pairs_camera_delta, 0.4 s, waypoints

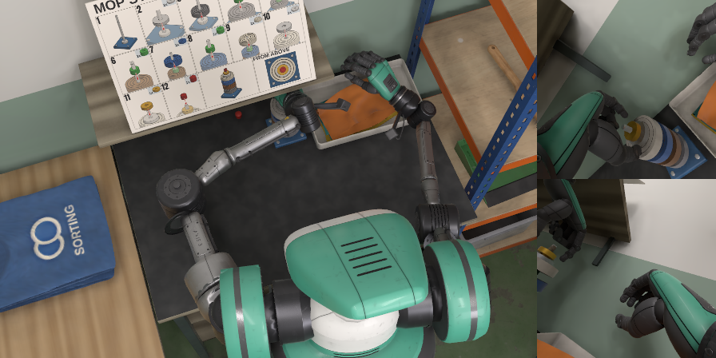R 208 -282 1845, -76 -33 55, -28 -60 -75, 20, tips 15 29 124, 21 64 125, 4 65 125, -12 64 122, -28 67 109. L 41 -203 1774, -19 21 96, 19 97 -18, 34, tips 15 -13 125, 15 -80 125, 6 -44 74, -10 -40 66, -21 -39 59. Base. Camera 1709, -4 -41 -91

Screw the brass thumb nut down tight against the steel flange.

R: position x=+0 y=+0 z=+0 thumb thumb_x=+0 thumb_y=+0 thumb_z=+0 index index_x=+0 index_y=+0 index_z=+0 middle middle_x=+0 middle_y=+0 middle_z=+0 ring ring_x=+0 ring_y=+0 ring_z=+0 little little_x=+0 little_y=+0 little_z=+0 | L: position x=+3 y=+1 z=+4 rotation rx=-9.5 ry=-17.2 rz=+20.5 grip=+1 thumb thumb_x=+0 thumb_y=+1 thumb_z=+0 index index_x=+0 index_y=-1 index_z=+0 middle middle_x=+0 middle_y=+0 middle_z=+0 ring ring_x=+0 ring_y=-1 ring_z=+0 little little_x=-1 little_y=+0 little_z=+0 | base forward=+0 left=+0 turn_left=+0.0
